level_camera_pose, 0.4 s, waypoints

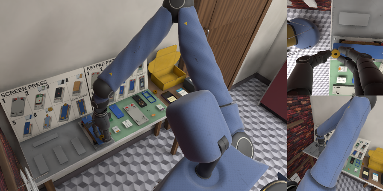R -126 978 706, 0 100 0, -59 0 81, 17, tips 0 -22 175, 15 18 177, -15 17 177. Base. Camera 1057, 6 69 73, 100 -9 0
R469744426500600500441500581017t500500500i500500500m500500500 B500500500

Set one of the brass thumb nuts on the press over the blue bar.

R469746427500600500439501579003t500513495i500491497m500490497
